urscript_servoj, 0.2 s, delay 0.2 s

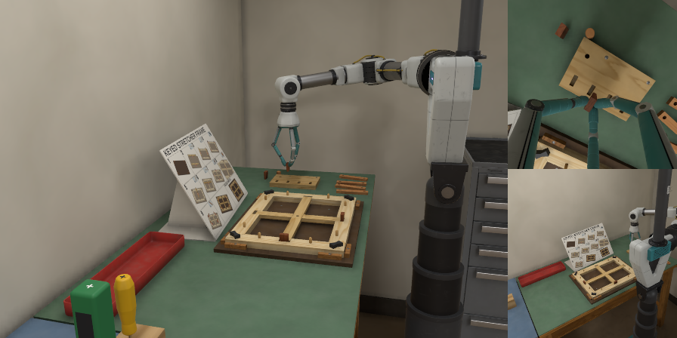R joints 87 63 -94 90 -92 83 27, 526 -343 91, -1 0 -100, -100 0 1, 7, tips 0 -13 199, 5 6 198, -7 6 198. Torso joints 417. Base. Camera 163 1333 556, 28 -92 -27, -96 -28 -2
servoj([1.5193, 1.0964, -1.6409, 1.5709, -1.6030, 1.4494, 0.4758])
rq_move(245)
set_thumb([0.000, -0.013, 0.199])
set_index([0.005, 0.006, 0.198])
set_middle([-0.007, 0.006, 0.198])
set_torso([0.417])
set_base([0.000, 0.000, 0.0000])

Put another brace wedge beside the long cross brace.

servoj([1.5407, 1.0986, -1.6686, 1.6944, -1.6132, 1.4240, 0.2926])
rq_move(255)
set_thumb([0.000, -0.005, 0.196])
set_index([0.001, 0.000, 0.196])
set_middle([-0.003, 0.001, 0.196])
set_torso([0.416])
set_base([0.000, 0.000, -0.0001])
